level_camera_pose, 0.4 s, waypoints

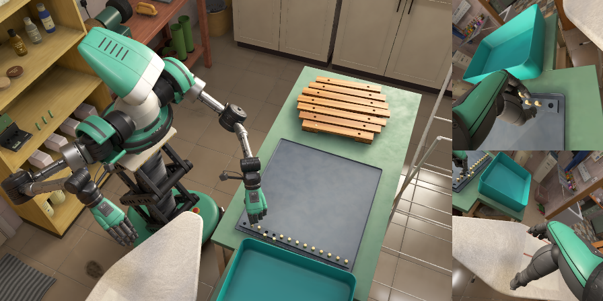R -409 1177 660, 0 100 0, 80 0 -60, 96, tips 15 -12 123, 21 106 124, 4 106 125, -12 107 122, -28 104 102. L 14 1380 798, -1 100 -1, -13 0 99, 10, tips 15 -29 124, 16 -64 125, 6 -44 74, -10 -40 66, -21 -39 59. Base. Camera 1449, -5 77 63, 100 6 0
R398794415500600500580500440096t500500500i500500500m500500500r500500500l500500500 L503845450499600499487500599010t500500500i500500500m500500500r500500500l500500500 B500500500

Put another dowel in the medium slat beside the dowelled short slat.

L504854448499600499487501599010l500501500
